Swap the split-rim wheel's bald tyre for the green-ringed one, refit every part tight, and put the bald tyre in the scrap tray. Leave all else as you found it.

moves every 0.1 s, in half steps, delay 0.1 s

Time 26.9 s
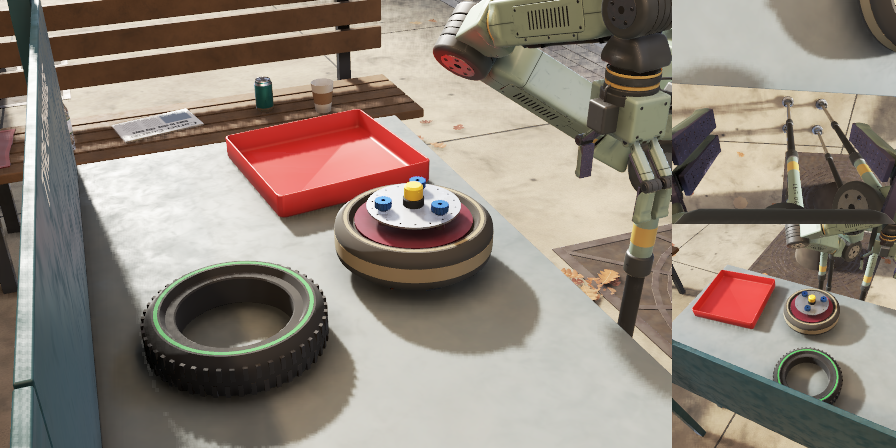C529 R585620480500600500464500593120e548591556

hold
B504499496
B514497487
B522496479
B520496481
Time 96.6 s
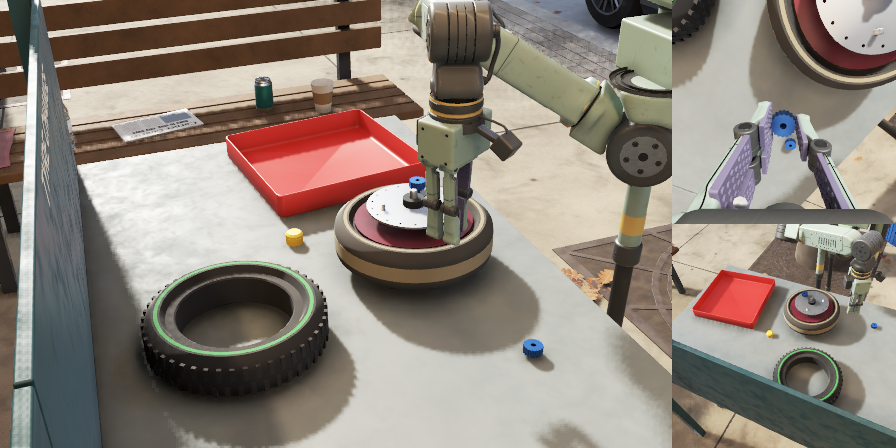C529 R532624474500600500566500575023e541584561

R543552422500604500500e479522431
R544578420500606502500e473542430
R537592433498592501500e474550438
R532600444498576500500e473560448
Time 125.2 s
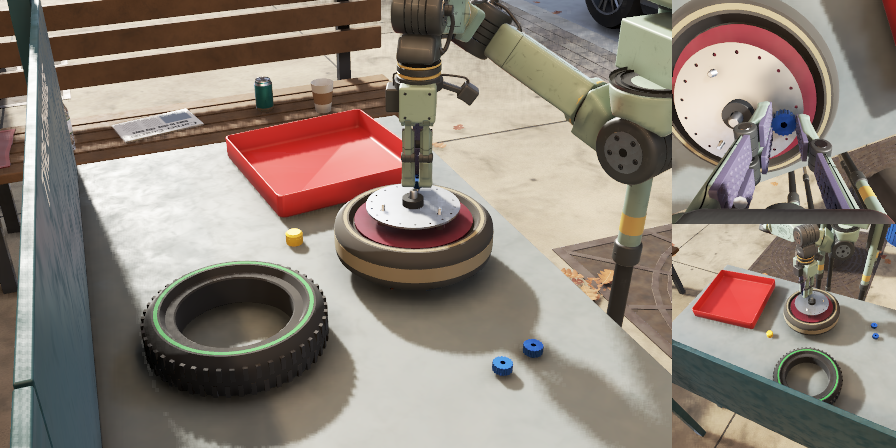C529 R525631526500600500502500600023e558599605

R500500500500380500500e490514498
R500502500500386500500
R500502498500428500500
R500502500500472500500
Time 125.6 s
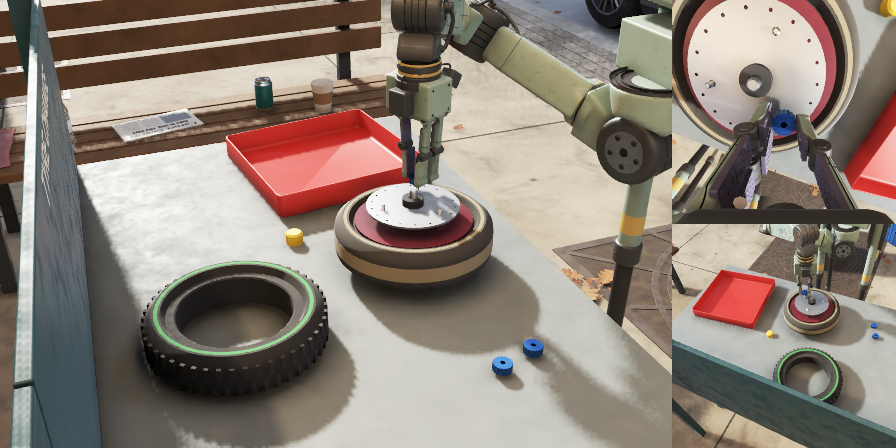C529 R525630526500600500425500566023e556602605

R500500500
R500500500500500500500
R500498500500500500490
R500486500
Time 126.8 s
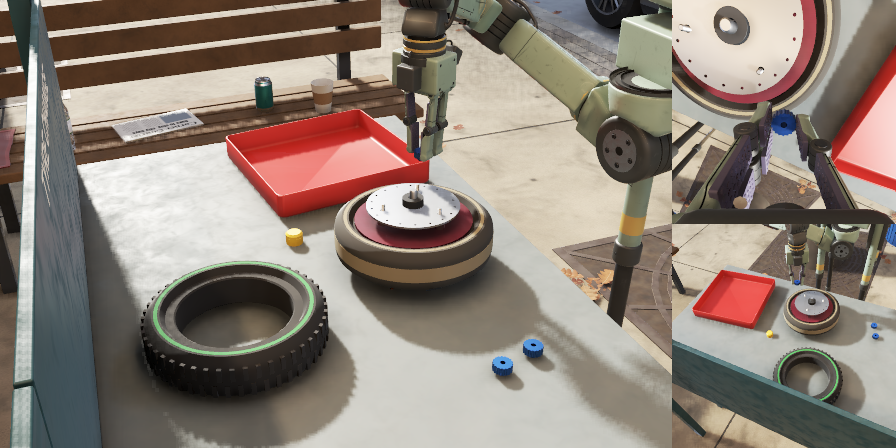C529 R529627542499600500428500569023e571600615

R516592580500526498500e587528547
R510592552502516500500e556540534
R506586528500508500500e531546524
R502568511
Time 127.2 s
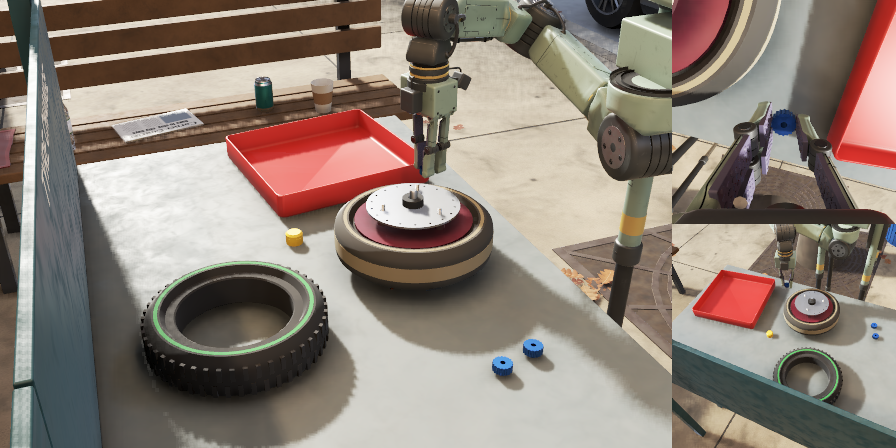C529 R532642558500600499441500581023e588608626

R501554502
R500536500
R500522500
hold
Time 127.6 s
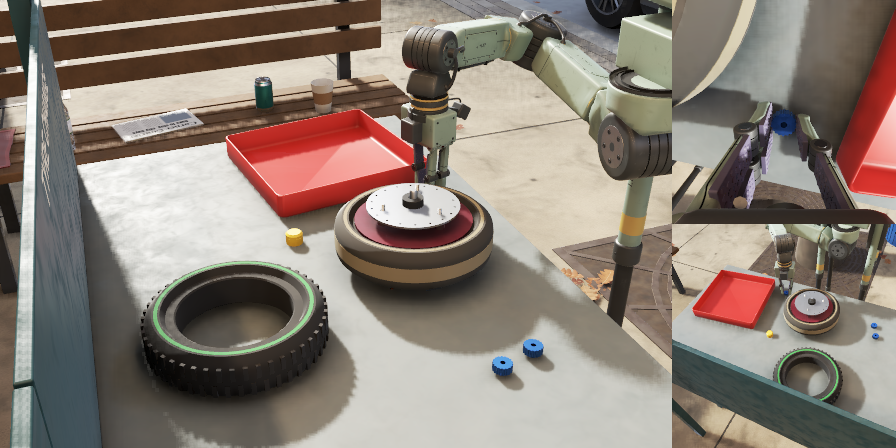C529 R533656561500600500443500582023e590615629

hold
R500504500500500500510
hold
hold
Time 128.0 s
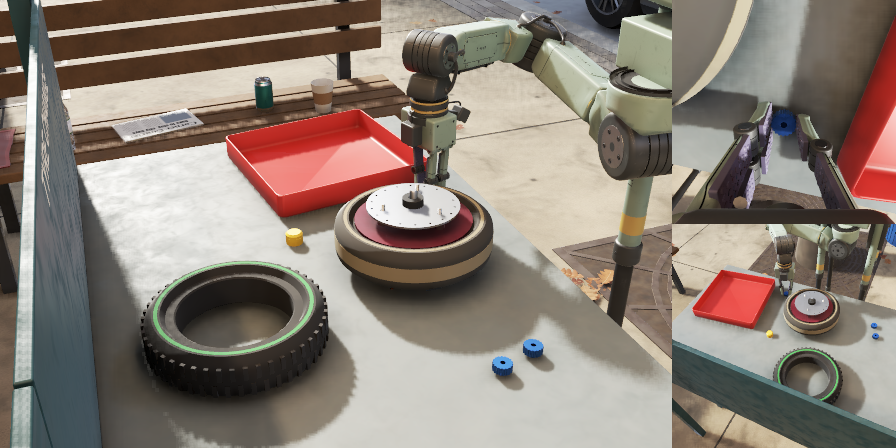C529 R533658561500600500443500582025e590615629

hold
R500496500
R500484500
R500466498
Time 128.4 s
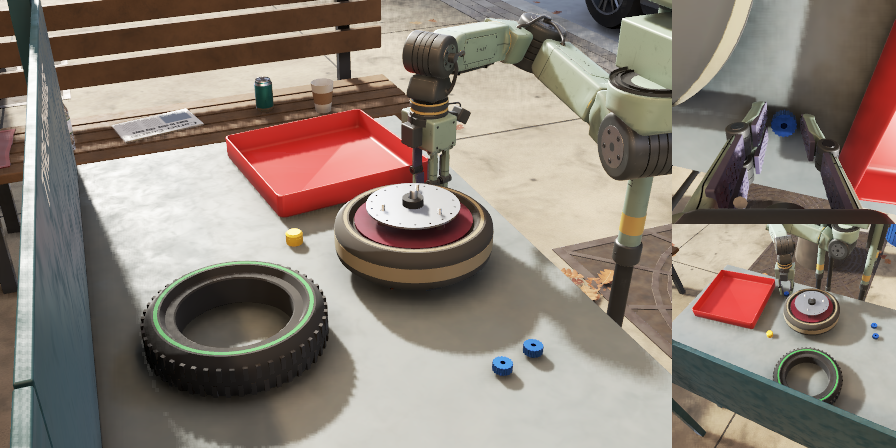C529 R533658561500600500443500582033e590615629

R500440498
R497416493
R492404471
R488400446500496500500e454426458
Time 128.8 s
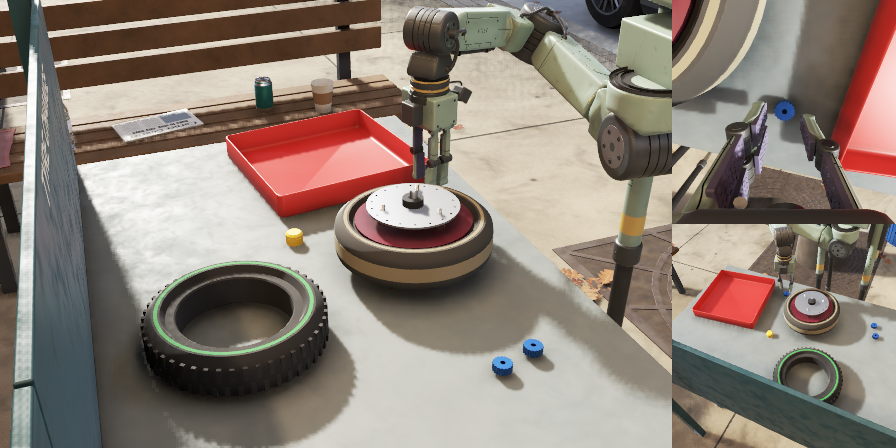C529 R533646560500600500443500582033e589609627

R484414418500494498500
R478426394500494500509
R474458385500494500500
R474484385500492500500
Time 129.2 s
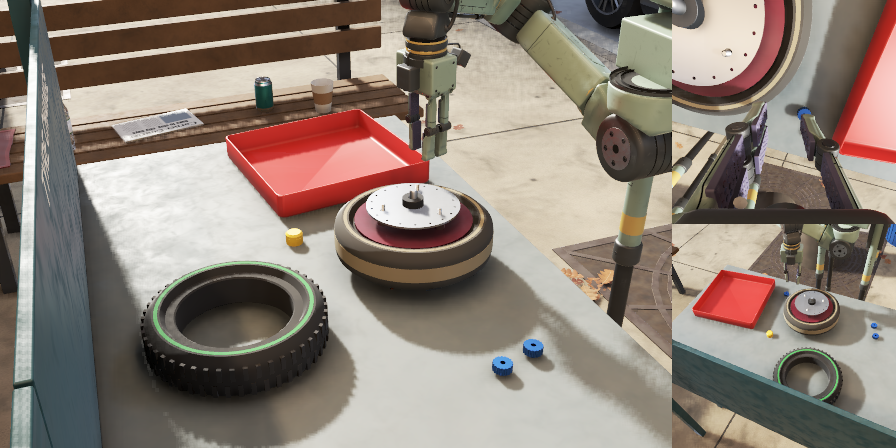C529 R529627544500600500440500580033e576594616

R477498388500492500500e413492426
R480504403500494502500e425502433
R485510426
R491516453498498501500
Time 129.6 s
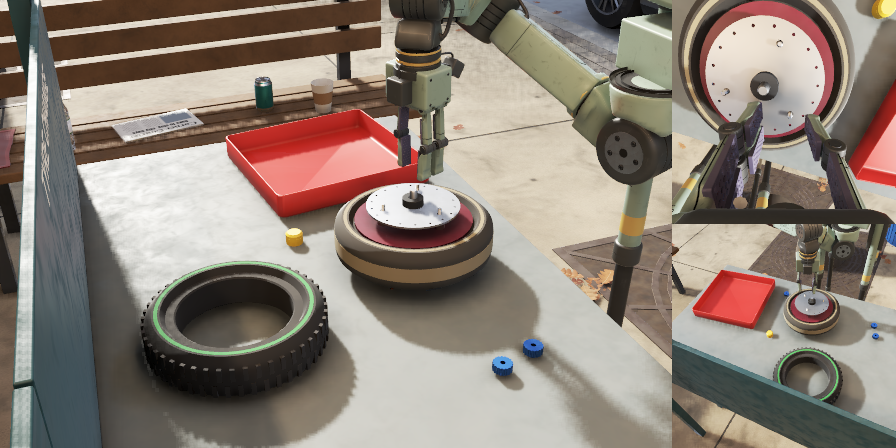C529 R524625521500600501436500577042e559590600

R495530478498498500500
R497542493
R498536501
R500522502
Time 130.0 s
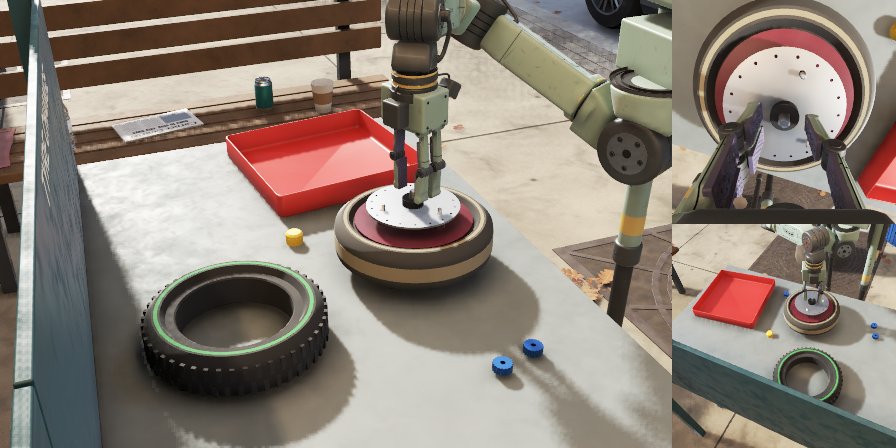C529 R523631514500600500435500576042e554592596

R502510500
R500504500
hold
hold
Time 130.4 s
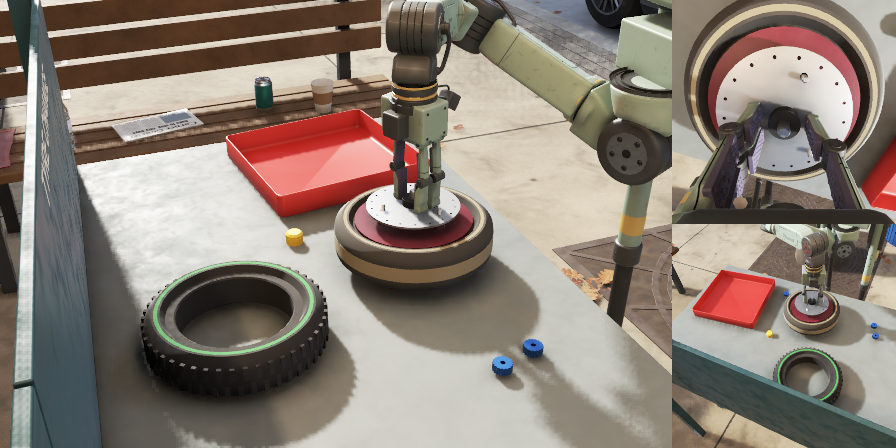C529 R523634514500600500435500576042e554593597

R500500500500500500460
R500500500500500500460
R500500500500500500460
R500500500500500500463
hold
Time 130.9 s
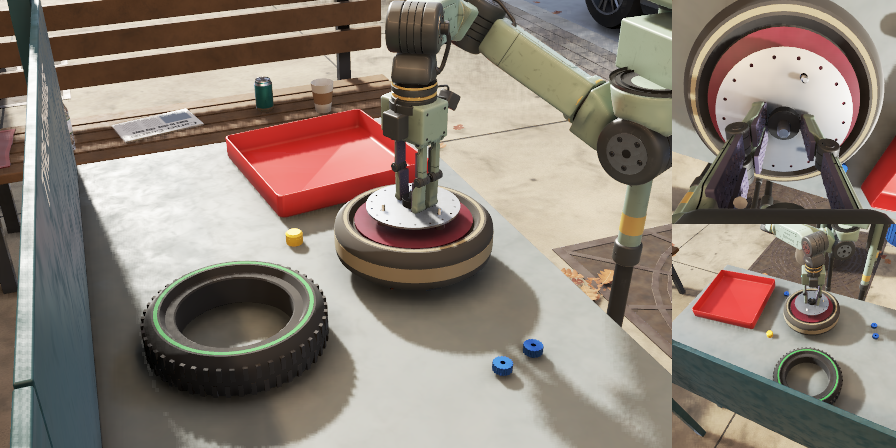C529 R523634514500600500435500576029e554593597

hold
hold
hold
R500498500
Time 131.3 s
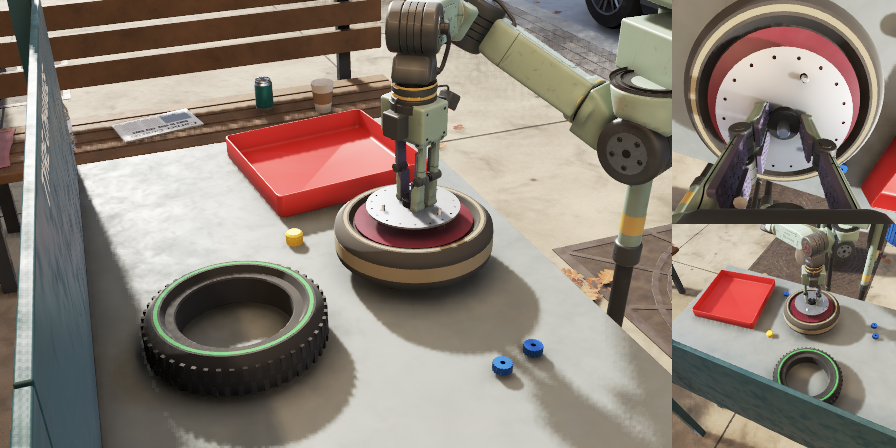C529 R523634514500600500435500576029e554593597

R500482500
R500464500
R500448500
R505444497
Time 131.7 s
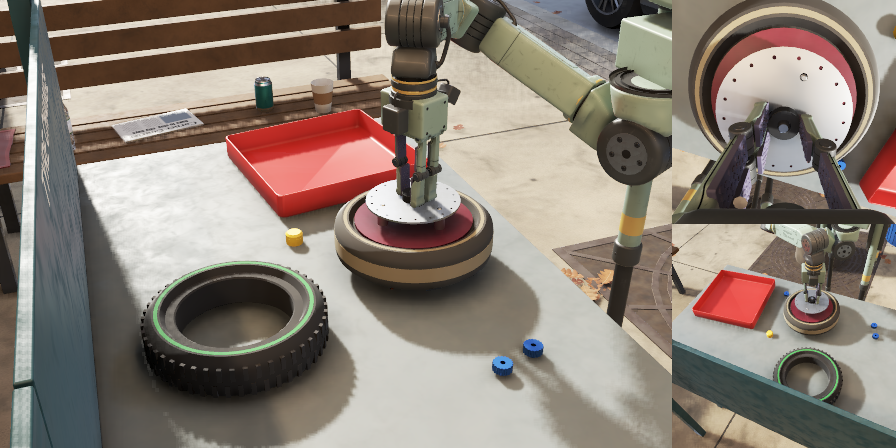C529 R523631514500600500435500576029e554592596

R521460482e506472485
R541484465e498480481
R567498444e476500470
R587500428e471496458
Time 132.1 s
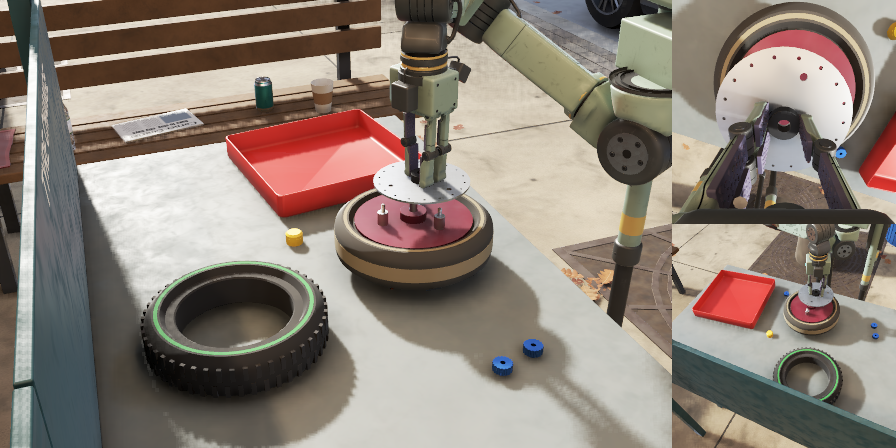C529 R526623512500600500435500576029e554587593

R597498418e470488444
R599500419e465492432
R597518420e451512421
R590540425e453516421
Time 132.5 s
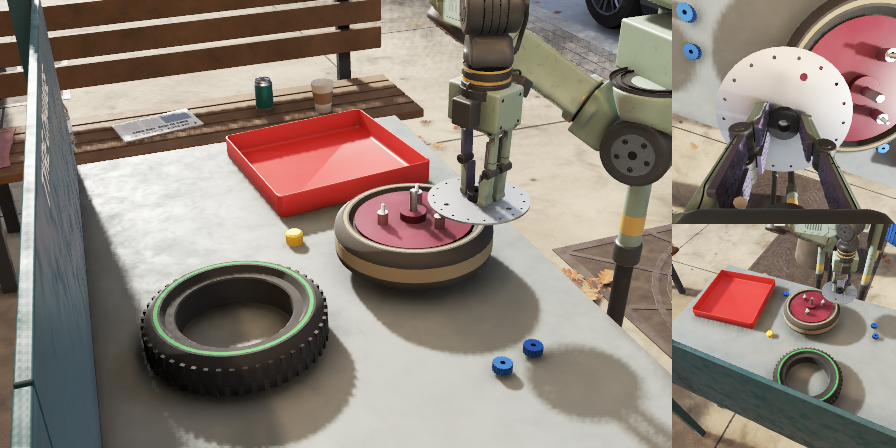C529 R547623494499600500435499576029e548586582

R569568442e459528437
R548592460e456552451
R525604479e463560473
R508598492
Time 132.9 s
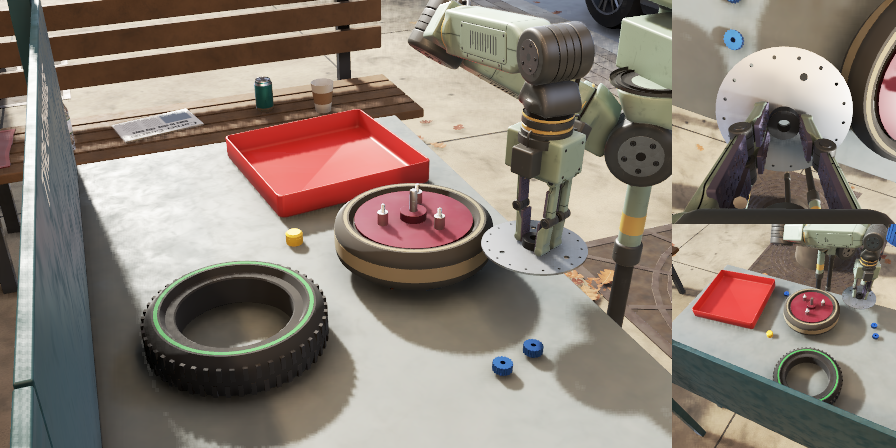C529 R562637482499600500435499576029e538592567

R502584499
R500564500
R500544502
R500524502
